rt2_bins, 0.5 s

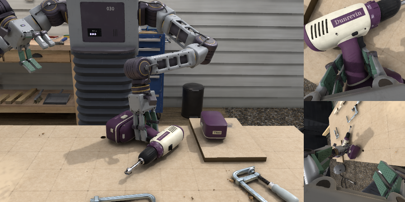R 572 -145 1117, 28 69 -66, -36 -57 -74, 112. L 637 212 867, 19 14 -97, 72 -69 4, 47. Camera 1510 199 1324, -93 3 -36, 3 100 2

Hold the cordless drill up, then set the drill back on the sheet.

0 128 128 128 128 128 128 0 128 128 124 128 131 129 86
